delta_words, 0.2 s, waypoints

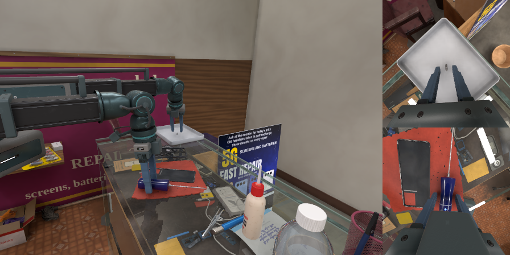R -105 358 553, 11 99 -1, -10 0 -99, 46. L -59 345 1014, 3 94 34, 99 0 -10, 30. Camera 378, 1 31 95, 100 -3 0

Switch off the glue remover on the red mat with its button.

R left 1 up 14 tipaway 0 L left 1 up 14 tipaway 0
